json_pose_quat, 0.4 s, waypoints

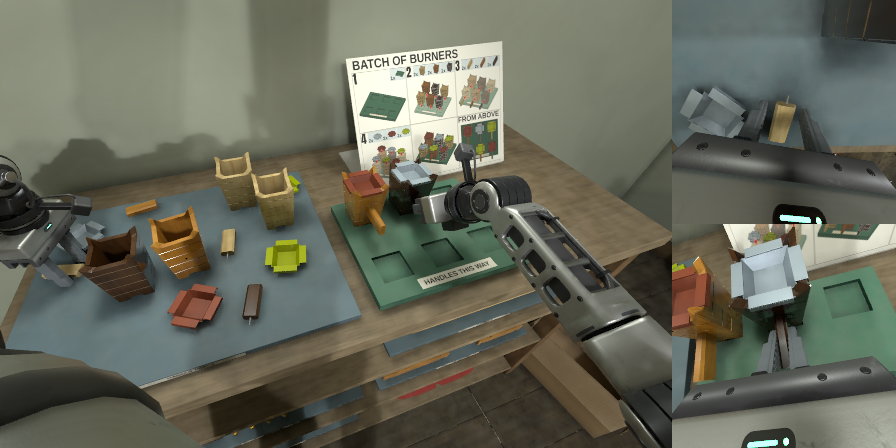R 619 87 910, 50 52 -69, 72 -70 -1, 13. L 205 628 877, 0 0 -100, -86 -51 0, 46. Base. Head 26 45. Camera 113 36 1338, 63 32 -71, 45 -90 0
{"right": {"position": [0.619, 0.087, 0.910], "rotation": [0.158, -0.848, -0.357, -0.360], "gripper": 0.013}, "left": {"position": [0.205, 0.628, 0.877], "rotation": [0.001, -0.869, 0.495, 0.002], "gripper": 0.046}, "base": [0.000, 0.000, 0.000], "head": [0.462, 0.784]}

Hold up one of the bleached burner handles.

{"right": {"position": [0.619, 0.087, 0.909], "rotation": [0.159, -0.848, -0.356, -0.359], "gripper": 0.000}, "left": {"gripper": 0.000}}
